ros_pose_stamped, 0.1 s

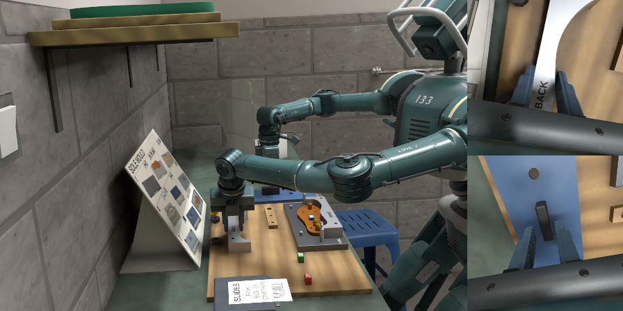R 464 -268 76, 0 0 -100, -2 100 0, 27. L 593 8 42, 0 -34 -94, -100 1 0, 28. Base. Camera 600 1147 547, -1 -97 -26, -100 3 -5
right_pose: {position: {x: 0.4644, y: -0.2680, z: 0.0760}, orientation: {x: 0.012, y: -1.000, z: 0.000, w: 0.001}}
right_gripper: {position: 0.0271}
left_pose: {position: {x: 0.5929, y: 0.0078, z: 0.0420}, orientation: {x: 0.693, y: -0.700, z: 0.123, w: 0.123}}
left_gripper: {position: 0.0281}
base: {forward: 0.0000, left: 0.0000, turn_left: 0.000}

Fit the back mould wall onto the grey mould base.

left_pose: {position: {x: 0.5907, y: 0.0080, z: 0.0450}, orientation: {x: 0.693, y: -0.700, z: 0.122, w: 0.124}}
left_gripper: {position: 0.0186}
base: {forward: -0.0002, left: -0.0001, turn_left: 0.000}
